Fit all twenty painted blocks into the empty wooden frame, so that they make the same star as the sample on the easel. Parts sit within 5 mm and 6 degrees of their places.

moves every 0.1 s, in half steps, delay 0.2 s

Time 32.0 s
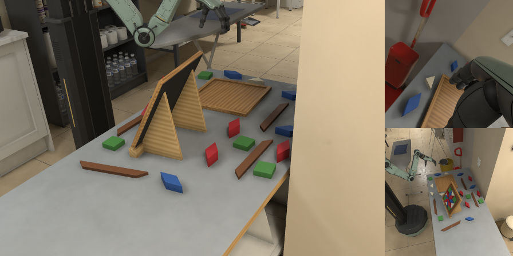C529 R521626709500600500583500445115t519487648i527625649m505626650r484626645e439635721

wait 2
Ri501500500m501500500r500488501
Ri502500500m502500500r500451492
Ri503500500m502500500r502430465
Rm502500500r503439437
Rr504471444
hold
Rr500500491
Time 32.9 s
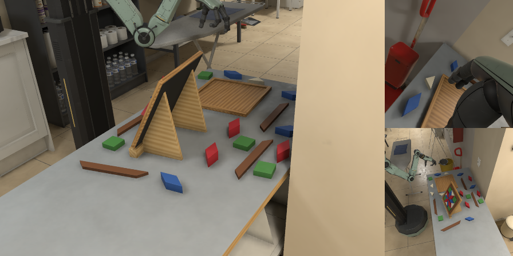C529 R521626709500600500583500445115t519487647i530625649m507626650r485555612e439635721

Ri500499500
R493496484500500497500t500504501i500494501m500496500
R480488459498500493500t500507501i500491501m500493500
R463482432497500492500t500510501i500489500m500490500
R449480409497500492500t500510500i500489500m500489500
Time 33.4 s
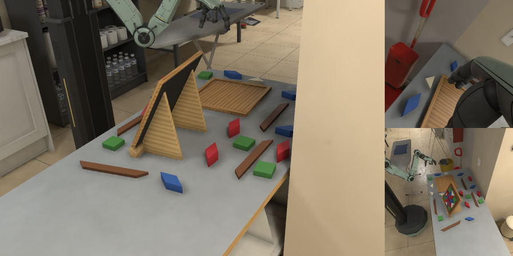C529 R520626708501600500583499445115t520488648i530623650m508625650r487548580e438635720

R436484396497500495500t500510500i500490500m500489500
R430488393495500496500t500511500i500490500m500489500
R429494395t500511500i500489500m500489500
R427500398497502500500t500511500i500496500m500489500
R426506402497504500500t500504500i501496500m500495500
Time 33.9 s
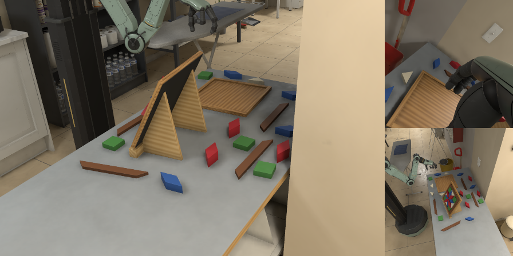C529 R506621683508600497583492445084t520503649i530605650m508608650r487548580e429639710

R424510407t500503500i501497500m500495500
R423514411499502504500t500499500i501500500m501500500
R421522414502502507500t500507500i499497500m500496500r500500499
R421528417502502507500t500501500i500499500m500499500
R417534419503502508500t500503500m500498500
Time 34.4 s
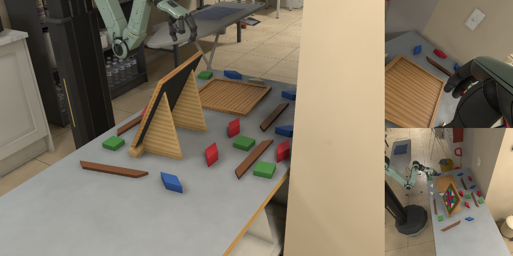C529 R484623657507600496582491444066t520513649i531598650m508598650r487548580e417642699

R414540422505502510500m500501500
R418546417503502508500
R423550411
R426558411r500500501
R431568415m500499500
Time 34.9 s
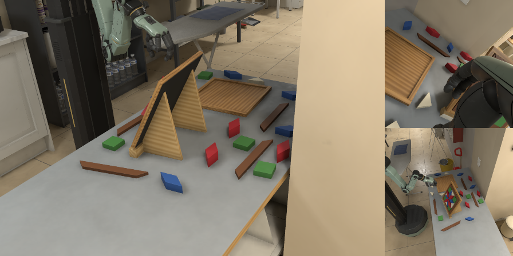C529 R461633634501600500582499443062t520516649i531597650m508597650r487548579e405643694

R440582423
R449596433
R460606448
R473608464
R487596481
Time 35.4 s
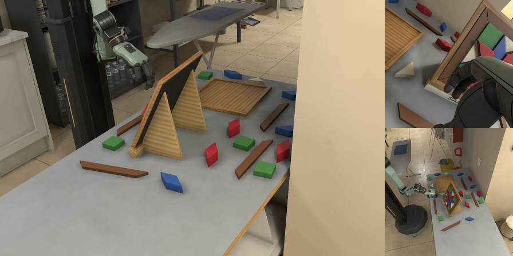C529 R442654612501600501582500443062t520516649i531597650m508597650r487548580e397644694

R495572493
R500540500
hold
R503500500
hold
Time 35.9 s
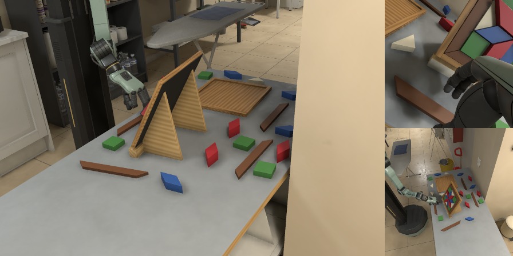C529 R438676606500600500582500443062t520516649i531597650m508596650r487548580e394645700

hold
R504502501
R507506501
R507508501
R504510501
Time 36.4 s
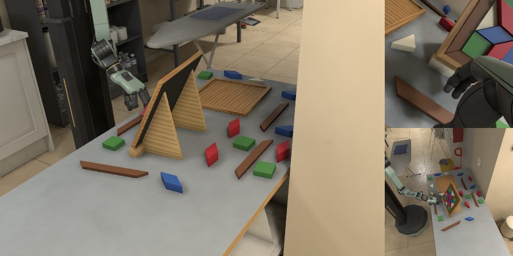C529 R439676606500600500582500443062t520516649i531597650m508596650r487548580e394645700

R502510501
R500510500
R500512500
R500512500
R500510500
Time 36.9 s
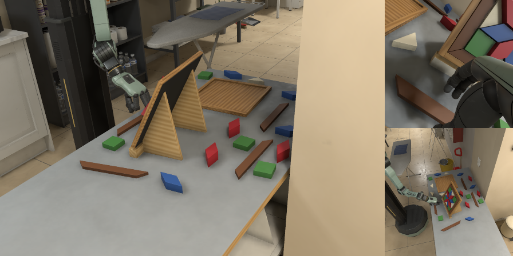C529 R440679606500600500582500443062t520516649i531597650m508596650r487548580e394646701

R500510500
R500512500
R500512500
R500512500
R500510500
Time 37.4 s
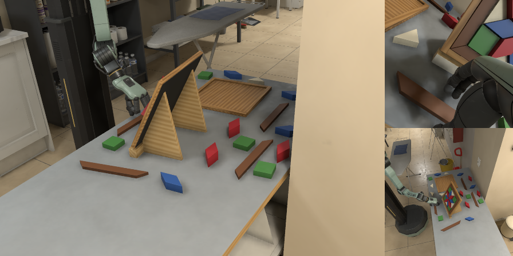C529 R440682606500600500582500443062t520516649i531597650m508596650r487548580e394646701

R500510500
R500510500
R500512503
R500500500t499500500
hold
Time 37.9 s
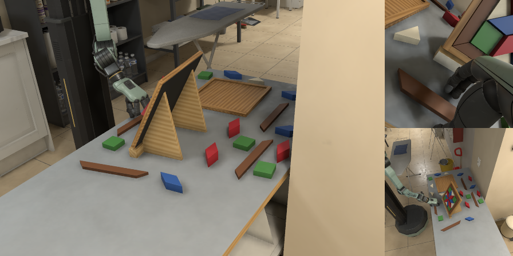C529 R440685606500600499582500442062t520516649i531597650m508596650r487548580e394646702

hold
hold
Rm500501500
hold
Rt500503500i500496500m500496500
